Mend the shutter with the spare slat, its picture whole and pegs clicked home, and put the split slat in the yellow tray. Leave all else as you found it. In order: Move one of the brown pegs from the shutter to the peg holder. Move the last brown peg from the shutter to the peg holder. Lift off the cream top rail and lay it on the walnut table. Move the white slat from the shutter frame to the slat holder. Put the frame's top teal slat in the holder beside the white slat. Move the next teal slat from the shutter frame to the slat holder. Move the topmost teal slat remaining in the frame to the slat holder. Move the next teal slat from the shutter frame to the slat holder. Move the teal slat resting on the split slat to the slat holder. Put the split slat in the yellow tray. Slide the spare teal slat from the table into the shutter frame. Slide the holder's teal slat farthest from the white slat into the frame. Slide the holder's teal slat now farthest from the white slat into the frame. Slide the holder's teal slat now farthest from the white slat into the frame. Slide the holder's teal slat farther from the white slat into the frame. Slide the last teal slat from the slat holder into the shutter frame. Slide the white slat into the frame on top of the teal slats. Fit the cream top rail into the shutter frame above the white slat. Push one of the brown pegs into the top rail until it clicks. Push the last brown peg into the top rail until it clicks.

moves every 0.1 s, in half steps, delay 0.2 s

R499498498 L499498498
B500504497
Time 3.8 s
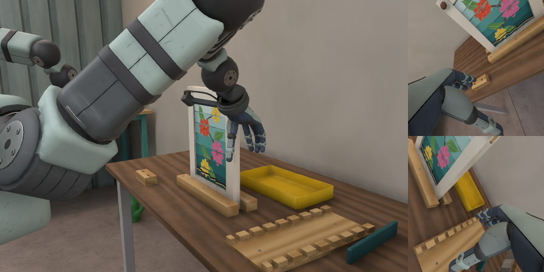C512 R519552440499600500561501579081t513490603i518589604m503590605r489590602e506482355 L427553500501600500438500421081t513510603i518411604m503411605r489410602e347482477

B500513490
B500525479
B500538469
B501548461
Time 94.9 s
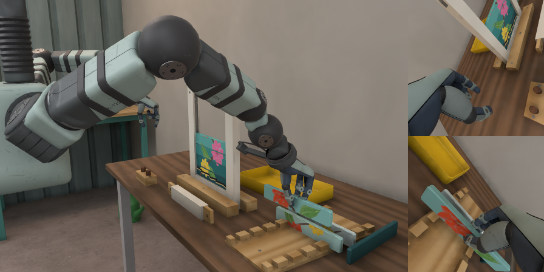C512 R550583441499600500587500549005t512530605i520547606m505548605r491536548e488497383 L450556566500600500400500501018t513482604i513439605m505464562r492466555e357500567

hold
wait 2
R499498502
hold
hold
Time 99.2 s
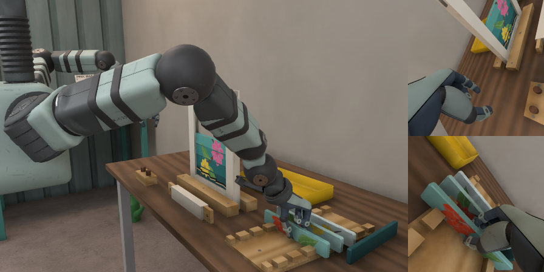C512 R549601441503600502589497545008t512528605i521548606m505549606r491536547e493507386 L450556566500600500400500501018t513482604i513439605m505464562r492466555e357500567

R494472498t500497500i500503500m500503500
R490450500t500493500i500508500m500506500r500499502
R474430508m500506500r500498505
R454420519t501497500r500498505
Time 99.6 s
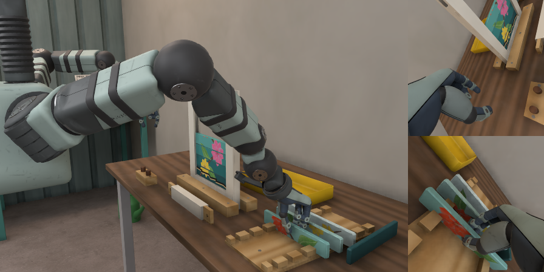C512 R549597441503600502589497546012t512526605i520550606m505551606r491536547e492505385 L450556566500600500400500501018t513482604i513439605m505464562r492466555e357500567

R432430532499498502500i500501500r500498506
R416446543498496503500i500500499r500499504e480458510
R410456548r500500503e485460521
R408458551499496502500
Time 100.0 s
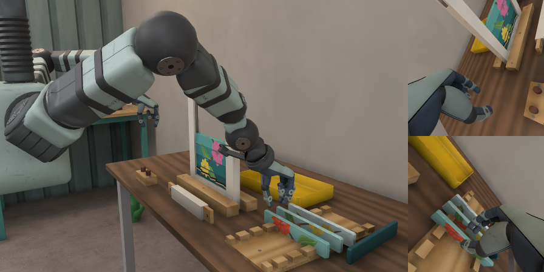C512 R538582446502600501589497546022t513522605i520557606m505556606r491534553e486495383 L450556566500600500400500501018t513482604i513439605m505464562r492466555e357500567

R409456553499496502500
R413454555
R418454561500498503500
R425454569
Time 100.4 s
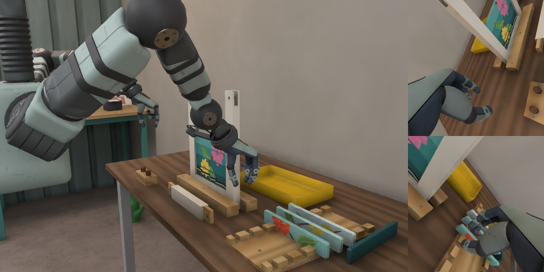C512 R518573457501600500587499548022t513522605i520556605m505557606r491534555e482486389 L450556566500600500400500501018t513482604i513439605m505464562r492466555e357500567

R433452578
R443452585
R449452587e466474577
R454454590
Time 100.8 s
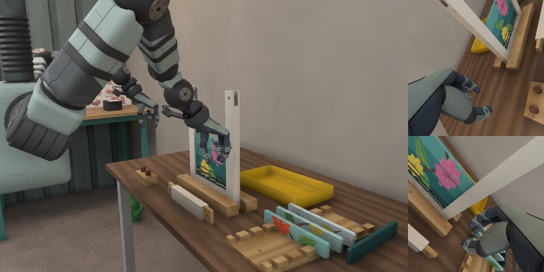C512 R503563473500600500587500549022t513522605i520556605m505557606r491534555e475474404 L450556566500600500400500501018t513482604i513439605m505464562r492466555e357500567

R473460594
R494468600
R517478602
R535492598
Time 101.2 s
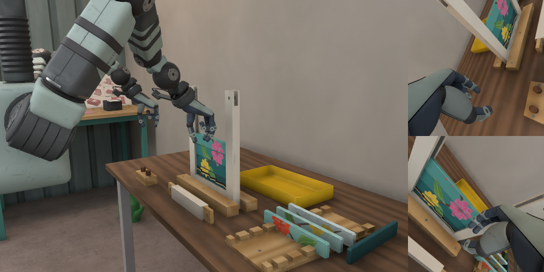C512 R495554493500600500587500549022t513522605i520556605m505557606r491534555e467470420 L449556566500600500400500501018t513482604i513439605m505464562r492466555e357500567

R540516581
R532536561
R518546533
R506544509
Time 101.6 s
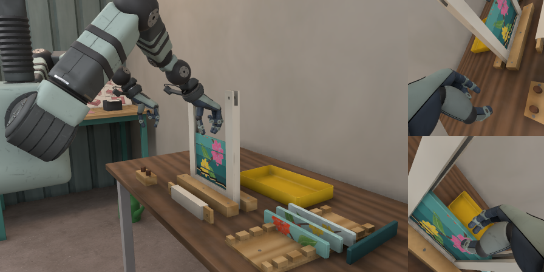C512 R502555513499600499587501549022t513522605i520556605m505557606r491534555e466475438 L450557567500600500400500501018t513482604i513439605m505464562r492466555e357500567

R500528497
hold
hold
hold
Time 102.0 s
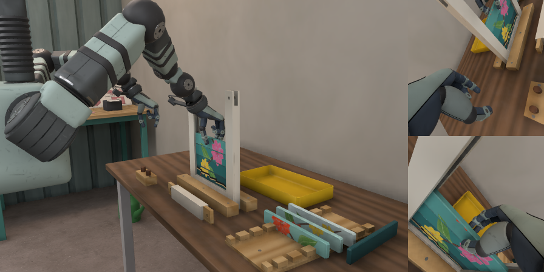C512 R503563516500600500587500549022t513522605i520556605m505557606r491534555e468481444 L450556566500600500400500501018t513482604i513439605m505464562r492466555e357500567

hold
hold
R501498496
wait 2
R498500496
hold
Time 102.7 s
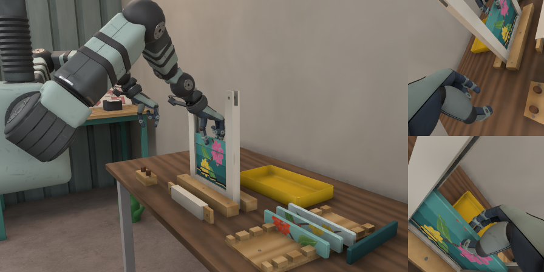C512 R504563516500600500587500549022t513522605i520556605m505557606r491534555e469481444 L450556566500600500400500501018t513482604i513439605m505464562r492466555e357500567

Rt500503499i500499500m500497499
Rt500506499i500496500m500494499
R501500496t500505500
R499502494i500495500m500495500
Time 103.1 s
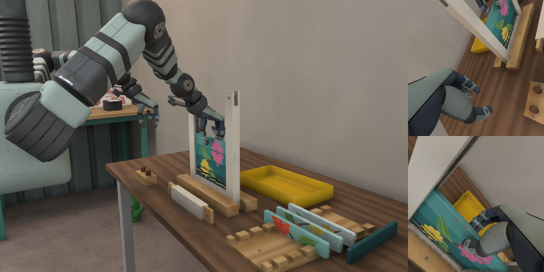C512 R503563516500600500587500549020t513523604i520556605m505555605r491534555e469481444 L450556566500600500400500501018t513482604i513439605m505464562r492466555e357500567

R499504494t500503500i500495500m500496500
Rt500504500i500495500m500496500
R500502497t500505500i500495500m500495500
Rt500499500i500495500m500501500
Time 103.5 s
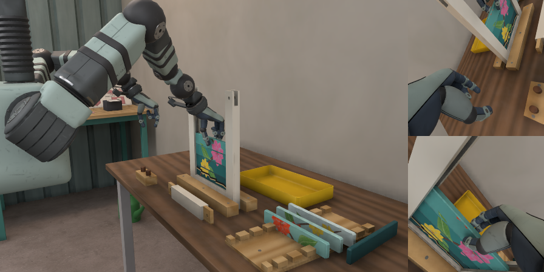C512 R504564515500600500587500549009t513528604i520550605m505549605r491534555e469481443 L450556566500600500400500501018t513482604i513439605m505464562r492466555e357500567

Rt500503499i499499499m500499499
Rt500508497i499497498m500497498r500500499
Rt501513496i498496498m499494498r500500497
Ri499495498
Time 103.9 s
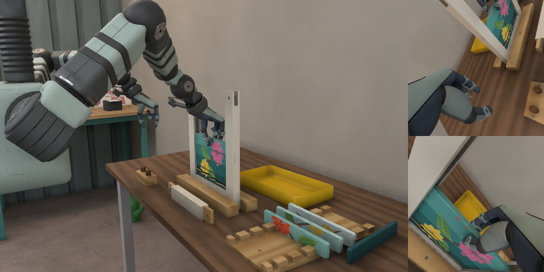C512 R504564515500600500587500549008t513528605i520548606m505549605r491534555e469481444 L450556566500600500400500501018t513482604i513439605m505464562r492466555e357500567

R500496497
Ri499494498m500494497r500500498
R500492497r500500498
R498472499r500500498
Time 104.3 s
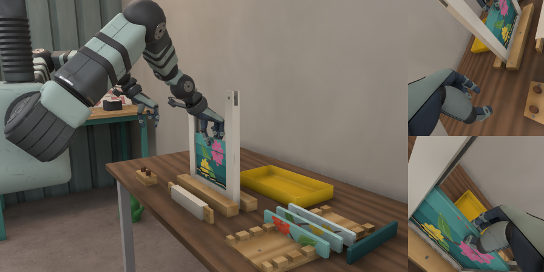C512 R504564515500600500587500549006t513530604i520548605m505548605r491534552e469481444 L450556566500600500400500501018t513482604i513439605m505464562r492466555e357500567

R497446498
R498420496i499495498r500501498
R498402496
R498390496
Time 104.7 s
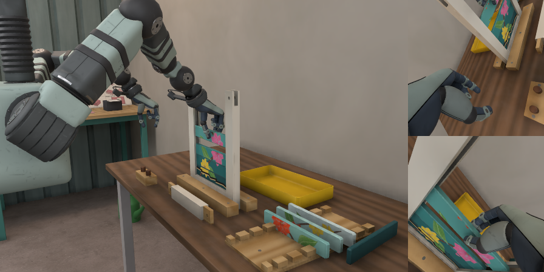C512 R503557515500600500587500549006t513530604i520548605m505548605r491534550e467479442 L450557567500600500400500501018t513482604i513439605m505464562r492466555e357500567

R498388496r500501498
R497386498
R497388498
R498388493
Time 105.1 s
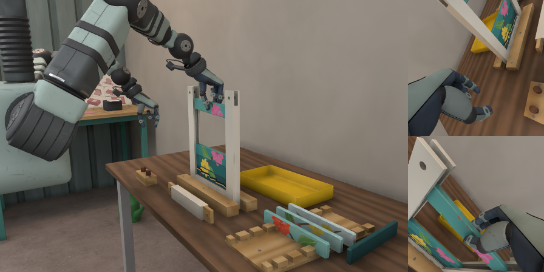C512 R504534515500600500587500549006t513530604i520548605m505548605r491535548e460471438 L450556566500600500400500501018t513482604i513439605m505464562r492466555e357500567

R503394485
R521424454
R541460424e521486448
R554486403e535488429
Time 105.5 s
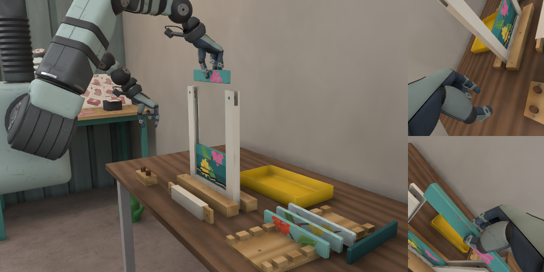C512 R504511514500600500587500549006t513530604i520548605m505548605r491536547e452467438 L449556567500600500400500501018t513482604i513439605m505464562r492466555e357500567

R556498400
R553500400
R549498402
R552500402
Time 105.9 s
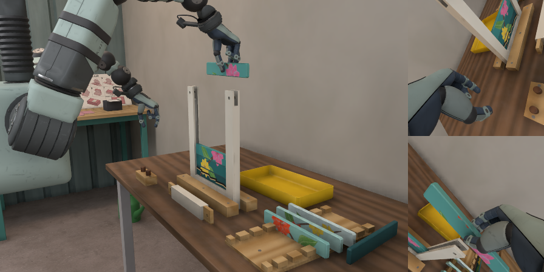C512 R516508494500600500587500549006t513530604i520548605m505548605r491536547e457464424 L450556566500600500400500501018t513482604i513439605m505464562r492466555e357499567

R552500402
R553504400
R552506402
R548520404498498499500
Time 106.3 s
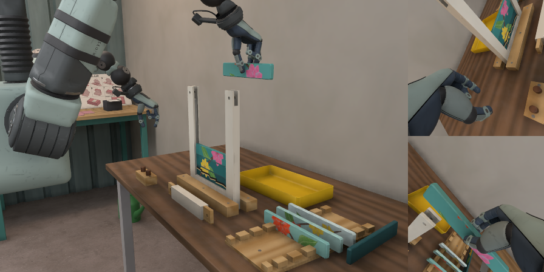C512 R527508474500600500587500549006t513530604i520548605m505548605r491536547e461464408 L450556566500600500400500501018t513482604i513439605m505464562r492466555e357500567

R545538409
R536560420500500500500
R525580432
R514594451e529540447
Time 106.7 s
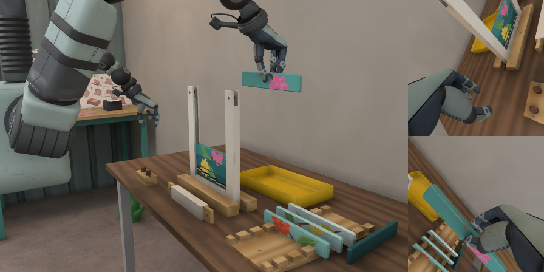C512 R538514454501600500587500550006t513530604i520548605m505548605r491536547e464468395 L450556566500600500400500501018t513482604i513439605m505464562r492466555e357500567

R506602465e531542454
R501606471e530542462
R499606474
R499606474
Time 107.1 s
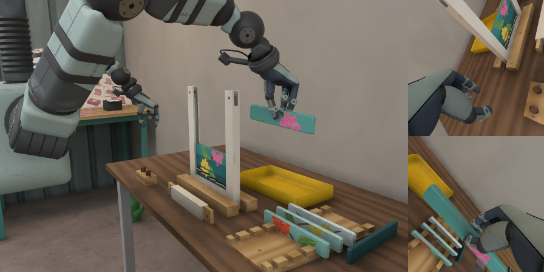C512 R541535444500600500587500550006t513530604i520548605m505548605r491536547e470476383 L450556566500600500400500501018t513482604i513439605m505464562r492466555e357500567

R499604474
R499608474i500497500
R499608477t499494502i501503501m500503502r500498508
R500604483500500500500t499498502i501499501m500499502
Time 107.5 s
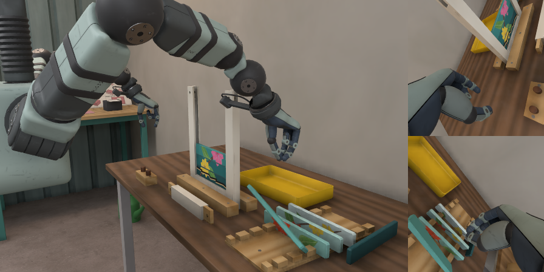C512 R541558439500600500587500550000t513537602i519545604m505544603r491536547e475484377 L450556566500600500400500501018t513482604i513439605m505464562r492466555e357500567

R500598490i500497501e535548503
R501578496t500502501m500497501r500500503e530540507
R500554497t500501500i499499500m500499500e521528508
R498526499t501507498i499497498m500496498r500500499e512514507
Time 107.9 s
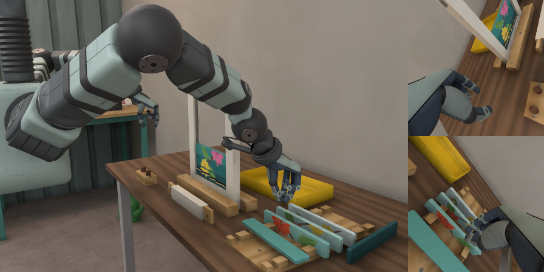C512 R541580436500600500587500550000t513534604i520545606m505544605r491534555e482494375 L450556566500600500400500501018t513482604i513439605m505464562r492466555e357500567

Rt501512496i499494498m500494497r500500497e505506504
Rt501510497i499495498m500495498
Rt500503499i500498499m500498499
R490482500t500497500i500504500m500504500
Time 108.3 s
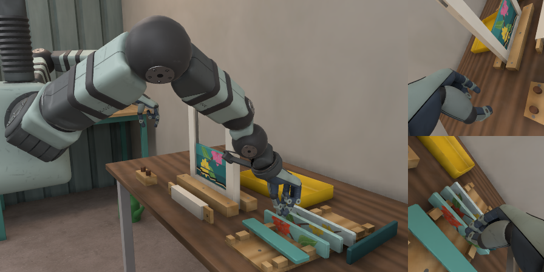C512 R541585436500600500587500550000t513537604i520543606m506542605r491534553e484498376 L450556566500600500400500501018t513482604i513439605m505464562r492466555e357500567

R478460499t500485501i502515501m500516501r500500502
R466436500t500476500i502522500m500523500r500500503
R456420503t500477500i500521500m500522500
R453410503
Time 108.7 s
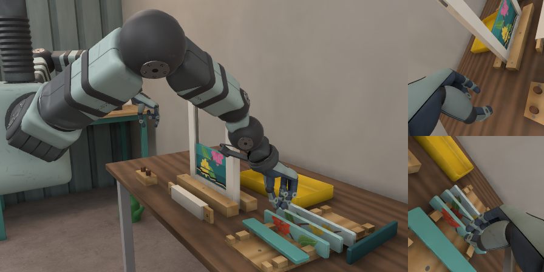C512 R538580436500600500587500550009t513530605i521551606m506551606r491534553e482496374 L450556566500600500400500501018t513482604i513439605m505464562r492466555e357500567

R452406502
R452410502
R454414501e465476484
R464432501e480494483
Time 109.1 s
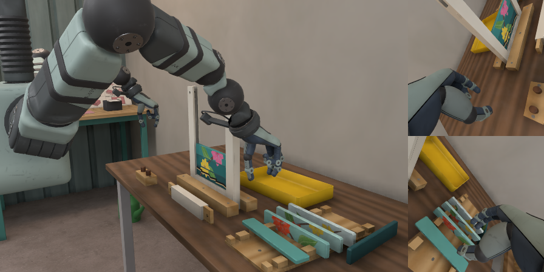C512 R529561436501600500587499550045t513511604i520568606m506568605r491534555e473487370 L450556566500600500400500501018t513482604i513439605m505464562r492466555e357500567

R476452499e492504487
R487476498e498504493
R496490499
hold
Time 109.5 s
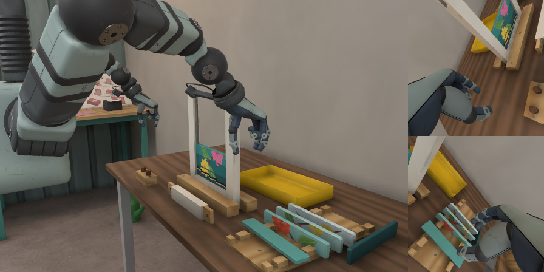C512 R522548437501600500587500550046t513510604i520568606m506569605r491534555e467485366 L450556566500600500400500501018t513482604i513439605m505464562r492466555e357500567

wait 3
R498500499
R497500500
hold
hold
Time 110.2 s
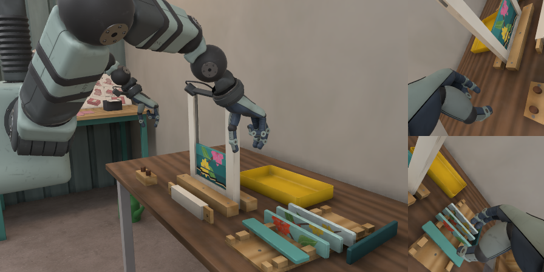C512 R522547437500600500587500550046t513510604i520568606m506569605r491534555e467485366 L450556566500600500400500501018t513482604i513439605m505464562r492466555e357500567

hold
Li500499500m500500501
Lt500506501i501493501m500499508
Lt500515501i502483501m499493525
Lt500524500i505477500m499471540
Lt500523498i505480498m500453534
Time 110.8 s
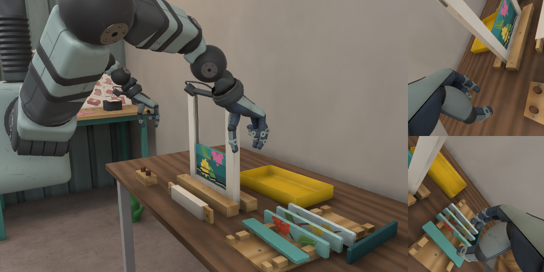C512 R522548437500600500587500550046t513510604i520568606m506569605r491534555e467485366 L450556566500600500400500501023t513485605i513435606m505464566r492466555e357500567

Li505488497m501457518
Lm502471503
Lm501486500
hold
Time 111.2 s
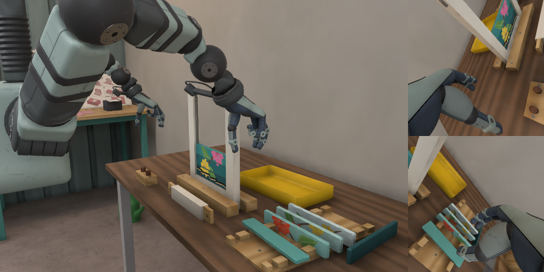C512 R522548437500600500587500550046t513510604i520568606m506569605r491534555e467485366 L450556566500600500400500501080t513509604i519414605m505420606r492466555e357500567

hold
B498494500
B493482500
B488469500
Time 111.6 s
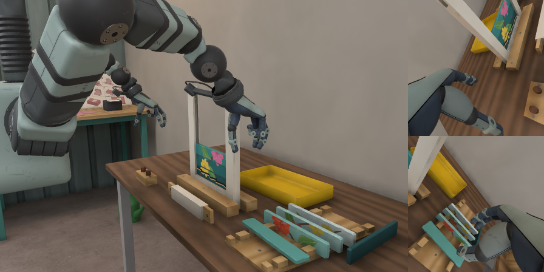C512 R522548437500600500587500550046t513510604i520568606m506569605r491534555e467485366 L450556566500600500400500501081t513510603i519414605m505410606r492466555e357500567

B484458499
B481450499
B479444499
B478441500
